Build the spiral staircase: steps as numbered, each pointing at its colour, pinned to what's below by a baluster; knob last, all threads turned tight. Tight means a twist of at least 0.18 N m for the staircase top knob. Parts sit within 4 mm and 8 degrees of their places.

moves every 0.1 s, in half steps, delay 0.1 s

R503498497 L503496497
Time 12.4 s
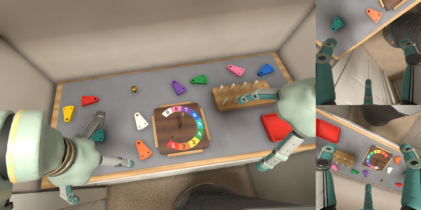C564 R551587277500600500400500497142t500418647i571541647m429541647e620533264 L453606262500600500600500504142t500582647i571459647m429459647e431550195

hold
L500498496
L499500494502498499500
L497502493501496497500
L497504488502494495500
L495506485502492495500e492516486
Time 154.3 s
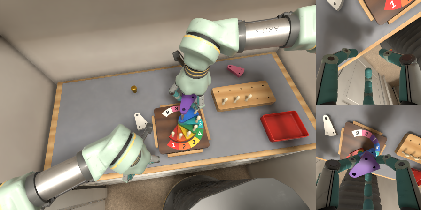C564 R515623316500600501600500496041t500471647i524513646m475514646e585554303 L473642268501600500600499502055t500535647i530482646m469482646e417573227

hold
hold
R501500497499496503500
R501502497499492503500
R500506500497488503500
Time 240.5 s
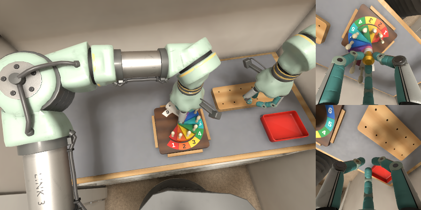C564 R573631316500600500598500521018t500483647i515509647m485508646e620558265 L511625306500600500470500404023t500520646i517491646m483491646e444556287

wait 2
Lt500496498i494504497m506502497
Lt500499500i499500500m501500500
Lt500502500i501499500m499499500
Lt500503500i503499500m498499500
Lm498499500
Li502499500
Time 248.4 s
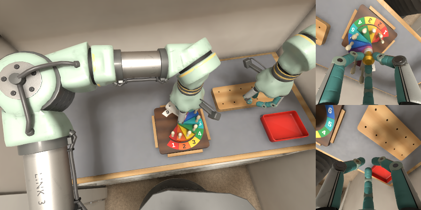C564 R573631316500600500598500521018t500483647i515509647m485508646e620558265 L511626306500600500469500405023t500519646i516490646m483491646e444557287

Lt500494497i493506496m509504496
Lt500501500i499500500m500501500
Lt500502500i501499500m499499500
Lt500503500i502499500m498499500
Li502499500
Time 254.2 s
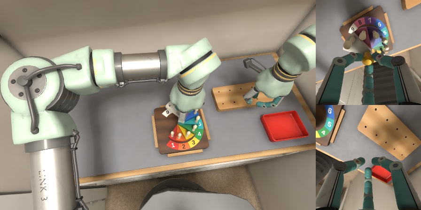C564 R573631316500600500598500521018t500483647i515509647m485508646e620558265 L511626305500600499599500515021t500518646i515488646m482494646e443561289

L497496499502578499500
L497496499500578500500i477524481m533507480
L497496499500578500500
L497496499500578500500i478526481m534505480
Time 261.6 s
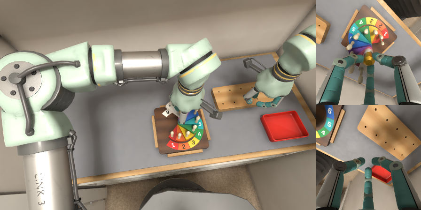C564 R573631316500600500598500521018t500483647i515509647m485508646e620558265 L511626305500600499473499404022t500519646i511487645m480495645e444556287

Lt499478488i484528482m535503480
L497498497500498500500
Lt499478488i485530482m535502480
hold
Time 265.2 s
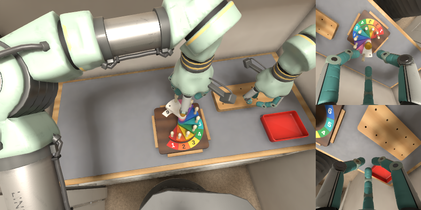C564 R573631316500600500598500521018t500483647i515509647m485508646e620558265 L511603305500600499472499404044t500530646i526484647m474485646e445543280

hold
hold
hold
hold
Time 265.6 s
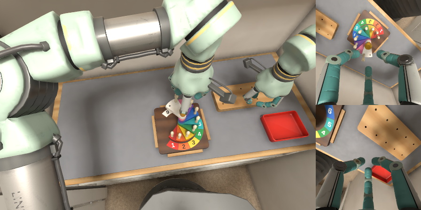C564 R573631316500600500598500521018t500483647i515509647m485508646e620558265 L511603305500600499472499404044t500530646i526484647m474485646e445543280

done
